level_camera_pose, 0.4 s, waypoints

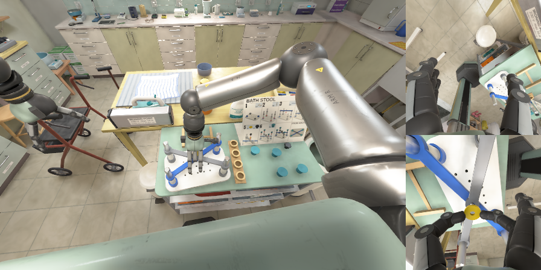R -33 590 327, -1 100 -1, 1 -1 -100, 24, tips 0 -23 129, 23 82 143, 0 19 131, -23 91 138. L -496 397 312, 0 100 -1, 64 1 77, 126, tips 0 76 145, 23 -74 147, 0 -74 147, -23 -74 147. Base. Camera 762, 0 80 59, 100 0 0
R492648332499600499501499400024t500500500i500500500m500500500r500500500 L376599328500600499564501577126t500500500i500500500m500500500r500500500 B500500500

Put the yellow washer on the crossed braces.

R492650332499600499500499400010t500503498m500494497r500501500
